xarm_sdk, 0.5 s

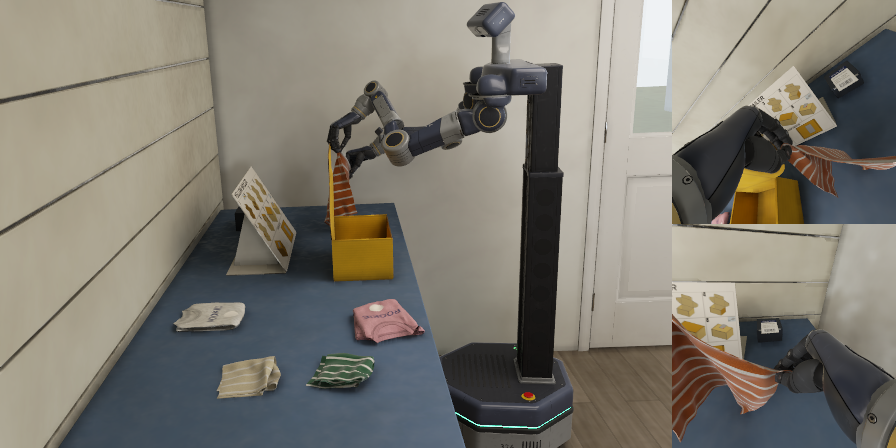R 583 -145 196, 36 51 -78, 92 -34 20, 0, tips 14 41 125, 21 51 126, 3 50 126, -13 47 122, -28 49 110. L 590 5 320, 10 13 -99, -95 -28 -14, 0, tips 15 -45 122, 22 -56 125, 4 -57 124, -12 -53 122, -27 -56 109. Base. Camera 260 2282 728, 15 -95 -29, -99 -14 -4
right.set_servo_cartesian([582.9, -144.9, 196.2, 165.3, -36.2, 78.4])
right.set_gripper_position(0)
right.move_thumb(13.7, 40.8, 125.1)
right.move_index(21.1, 51.2, 125.9)
right.move_middle(3.5, 50.2, 125.5)
right.move_ring(-12.6, 47.1, 121.9)
right.move_little(-27.7, 49.5, 109.5)
left.set_servo_cartesian([589.9, 4.8, 320.0, -172.2, 5.4, -72.7])
left.set_gripper_position(0)
left.move_thumb(15.0, -44.6, 121.6)
left.move_index(21.5, -56.3, 124.5)
left.move_middle(4.1, -56.9, 124.4)
left.move_ring(-12.4, -53.2, 121.9)
left.move_little(-27.2, -55.8, 109.4)
base.move(0.0, 0.0, 0.0)

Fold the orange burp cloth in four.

right.set_servo_cartesian([591.0, -162.6, 221.0, 168.2, -23.7, 87.1])
right.move_thumb(16.7, 56.2, 119.8)
right.move_index(19.9, 41.1, 122.1)
right.move_middle(4.1, 45.9, 124.2)
right.move_ring(-12.6, 47.4, 121.8)
left.set_servo_cartesian([585.5, 17.2, 300.9, -174.0, 3.5, -78.1])
left.move_thumb(16.5, -49.4, 119.8)
left.move_index(20.9, -51.8, 122.9)
left.move_middle(4.2, -56.5, 124.0)
left.move_little(-27.2, -56.5, 109.5)
